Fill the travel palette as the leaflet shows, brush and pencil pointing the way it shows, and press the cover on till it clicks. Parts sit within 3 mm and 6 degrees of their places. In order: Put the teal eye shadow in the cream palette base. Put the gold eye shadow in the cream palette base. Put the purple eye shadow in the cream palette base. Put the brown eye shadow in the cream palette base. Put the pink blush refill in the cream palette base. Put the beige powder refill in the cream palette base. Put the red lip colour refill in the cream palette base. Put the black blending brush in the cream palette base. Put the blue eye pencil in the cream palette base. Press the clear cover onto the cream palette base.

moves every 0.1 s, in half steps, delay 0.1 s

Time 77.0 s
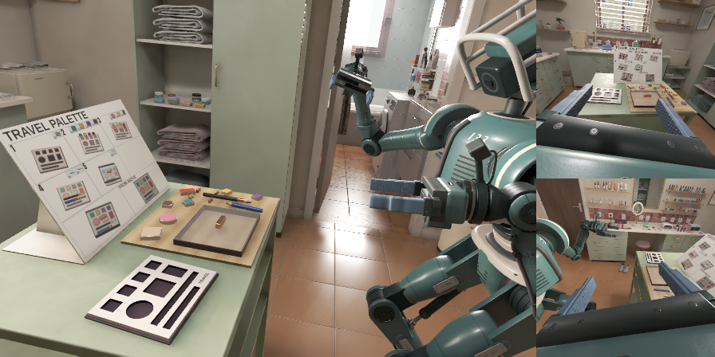C521 R564534516477523405405471516110e612586580 L548556383404509528529515594110e639614354

hold
R500494500 L500496500
R500482500e500482500 L500482500e500482500
R500466500e502466501 L500466500e502464501
R502454501e500454500 L500454500e499454497
R500450500e496452500 L500450500e494452495
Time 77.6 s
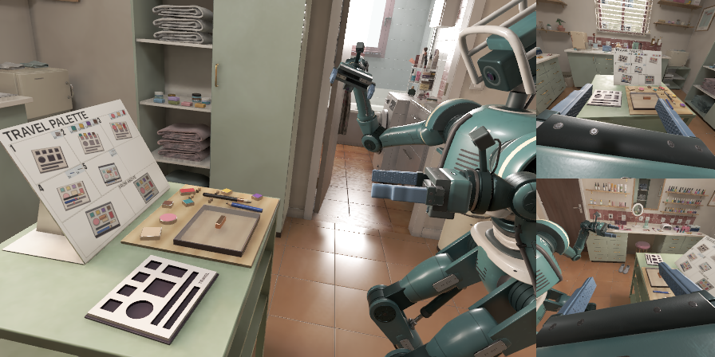C521 R565527516477523405405471516110e612579580 L549549383404509528529515594110e639608353

R498452499e496454500 L500452500e494454495
R500458500e500460500 L500458500e498460499
R500462500e502462501 L500460500e500460500
R500468500e504466500 L500466500e505466504
R500480500e507476499 L500480500e510476511
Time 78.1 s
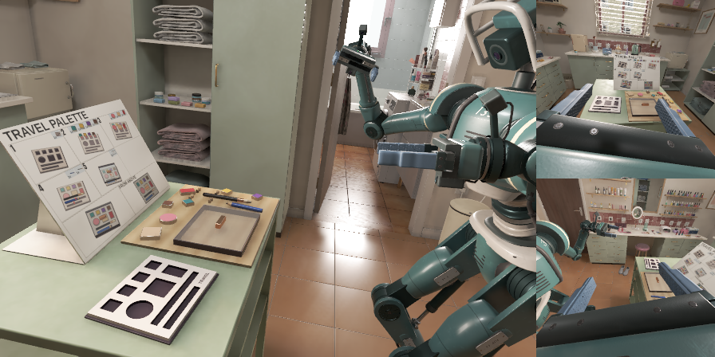C521 R564515516477523405405472516110e612568580 L548537383404509528529515594110e638596353

hold
hold
hold
hold
hold
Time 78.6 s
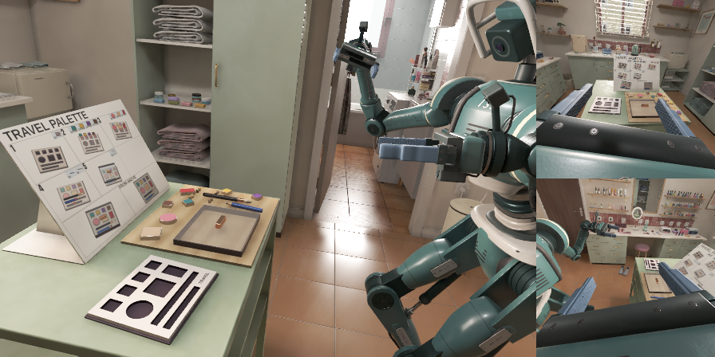C521 R564514516477523405405471516110e612567580 L548536383404509528529515594110e639595354

B503499499
B512498496
B525496492
B537493488
B547490484
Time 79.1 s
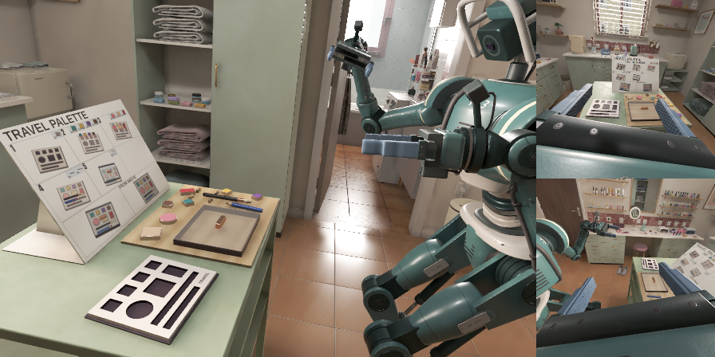C521 R556514520475523406406471518110e605567584 L537536388405509530531515594110e627595357

B555489481
B559488481
B560488480
B557488481
B554489482
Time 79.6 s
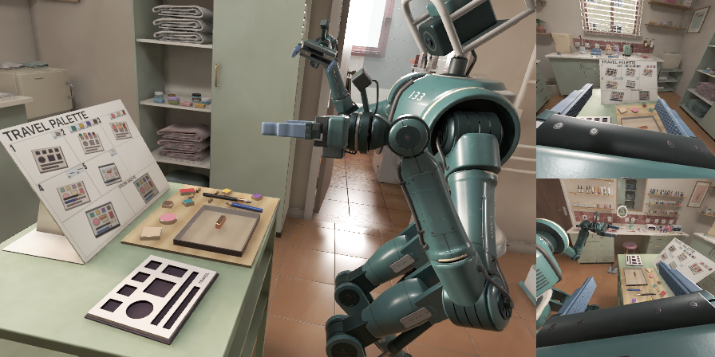C521 R527514539468523408408471525110e583567597 L497536409408509538539515591110e588595369

B547491484
B537493487
B525495492
B512497496
hold
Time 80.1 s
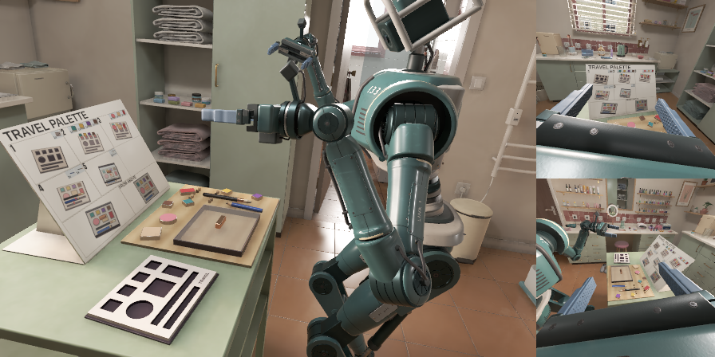C521 R515514548465523409408472529110e571567605 L481536419409509541542515589110e567595377

hold
hold
hold
hold
hold
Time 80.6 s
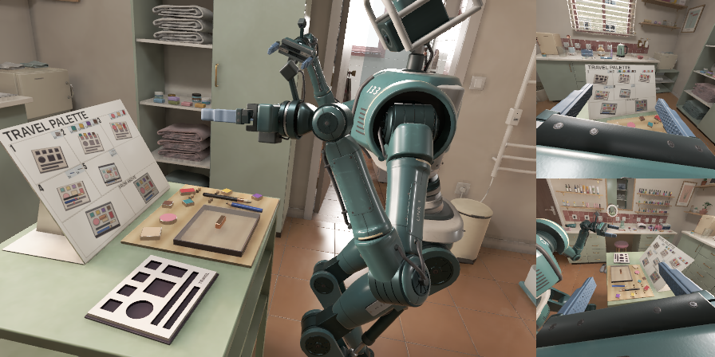C521 R516514548464523409409471529110e572567605 L481536419409509541542515590110e567595377

L491512516498502495460
L482524534494504489460
L474536552489506482460
L468544565487506476460
L463550571484508473460
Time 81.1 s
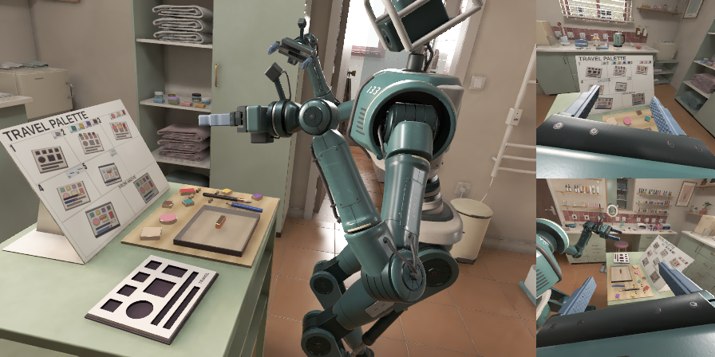C521 R515514548464523409409471529110e572567605 L475545432414527544549516586074e559588373

L463550571483510470460
L467548568481510469464e413442498
L468546567481510469500e409460522
L468546567483510470500e411478545
L468546567482510468500
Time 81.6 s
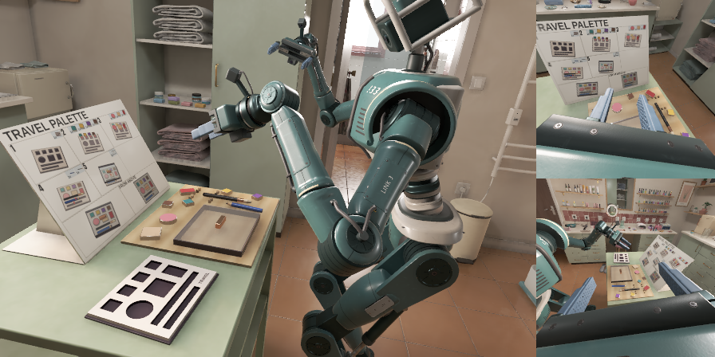C521 R515514548464523410409471529110e572567605 L466557448428554543559515580034e536576375

L468544567482510468500
L468544567483510470500
L470548566483512470500
L471552564483510470500
L472562557483510470500
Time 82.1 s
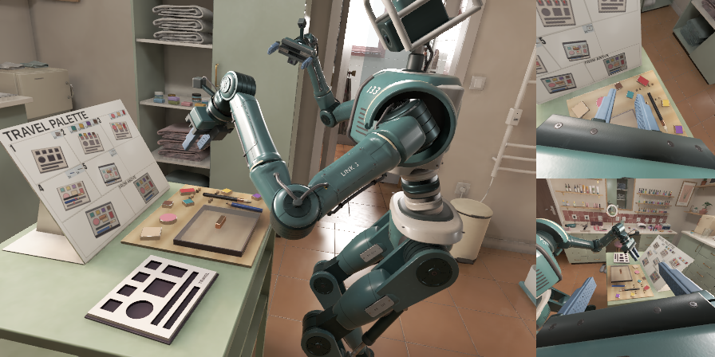C521 R515514548464523410409471529110e572567605 L457570466452579537570508571034e516572395

L475576550483510470500
L484588535483508470500
L491594520485508475500
L497588507491506485500e505524522
L500574500496502494500
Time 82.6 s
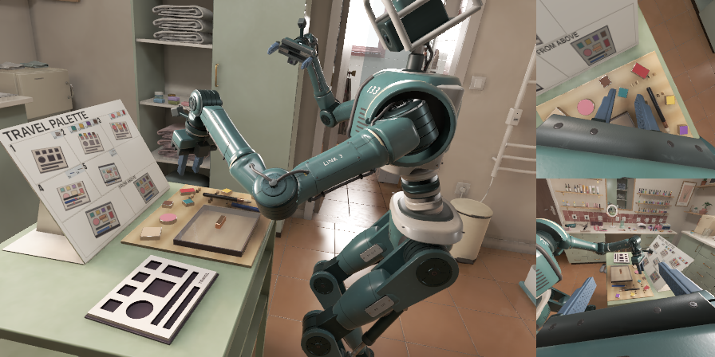C521 R515514548464523409409471529110e572567605 L452594474476593528576500565034e512574408

L501554498
L500538500
L500518500500500500500
hold
hold
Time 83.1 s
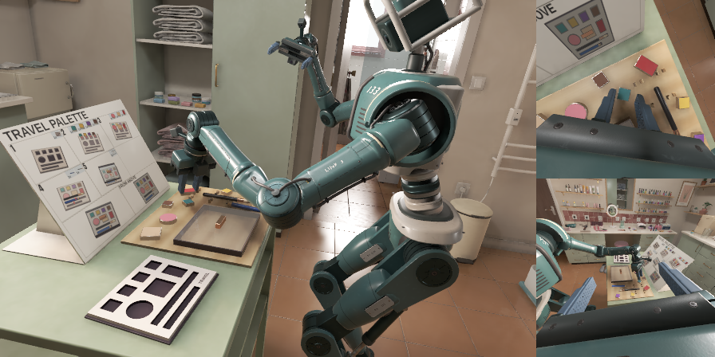C521 R515514548464523409409471529110e572567605 L453603474477593527576500565034e514577408

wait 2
L497512501
L497524503
L496534505500502500500
L497534503
L499528502
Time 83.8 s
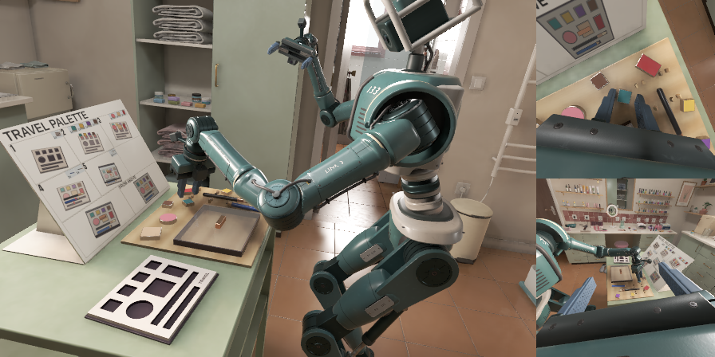C521 R515514548464523409409471529110e572567605 L452609475477593527577500564034e515579408

L502520501
hold
L500502500
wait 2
L500500500500500500486
hold
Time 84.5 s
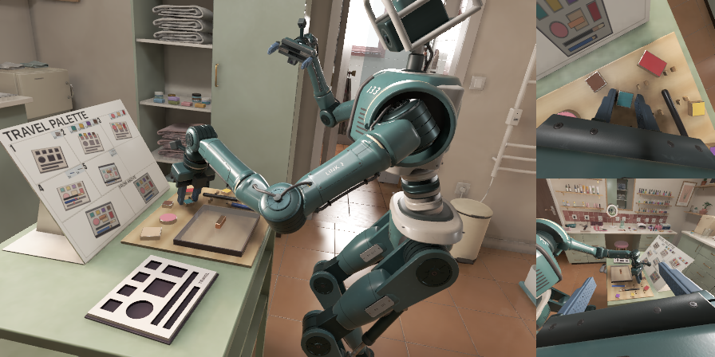C521 R515514548464523409409471529110e572567605 L452612475477593527577500564034e516580408

hold
hold
hold
L500500500500500500494
L499490497
L498470495
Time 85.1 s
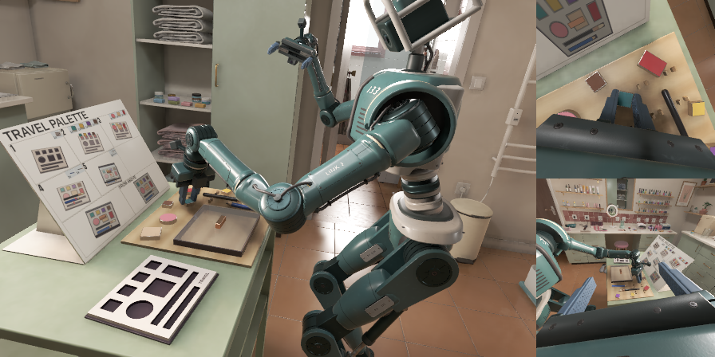C521 R515514548464523409409471529110e572567605 L452611475477593527577500564025e516580408

L496460474500496500500
L494462445501492498500
L491474419501488498500
L489488403500486500500e524496443
L490498397500484500500e529498441
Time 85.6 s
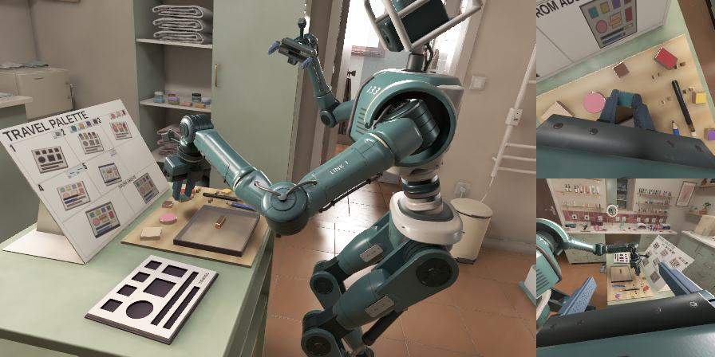C521 R515514548464523409409471529110e572567605 L450603455474593525570500572025e518576398

L489500394500484500500e531494442
L487500393500482500500
L489500394500480500500
L489500394498480499500
L489500394498480499500
